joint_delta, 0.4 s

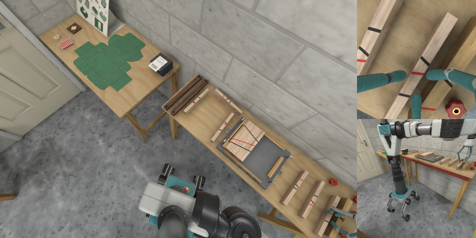R joints 101 118 -93 86 -93 92 -100, 215 -725 873, 0 0 -100, -38 -93 0, 35, tips 0 -24 199, 20 12 199, -21 12 200. Torso joints 284. Base. Head 20 69. Camera 105 6 1784, 34 13 -93, 34 -94 -1

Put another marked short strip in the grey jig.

R498501484500502482499500t500500500i500501500m500500500 B500500500
